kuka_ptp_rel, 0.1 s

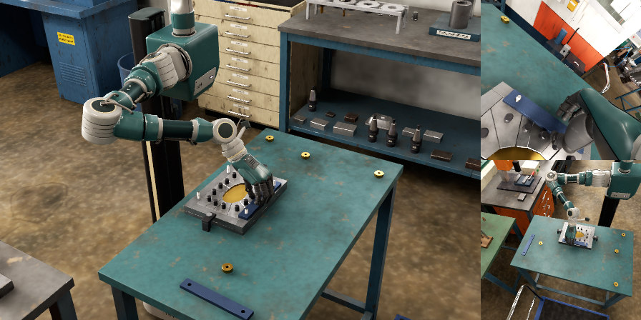R joints 107 83 -122 127 -129 53 -120, 461 -284 59, 0 2 -100, 100 -2 0, 28, tips 15 24 124, 21 67 125, 3 67 125, -13 65 121, -28 64 109. Torso joints 664. Base. Camera 1051 -1426 993, -42 74 -53, 88 48 -3

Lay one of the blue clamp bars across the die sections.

PTP_REL {A1 0.73, A2 0.92, A3 1.11, A4 -0.54, A5 0.98, A6 2.19, A7 0.78}
GRIP(37.3)
SET_thumb({thumb_x 0.0, thumb_y -2.4, thumb_z 0.0})
SET_index({index_x 0.0, index_y 2.5, index_z -0.1})
SET_middle({middle_x 0.0, middle_y 3.1, middle_z -0.1})
SET_ring({ring_x 0.0, ring_y 3.4, ring_z 0.0})
SET_little({little_x 0.0, little_y 4.9, little_z 0.0})
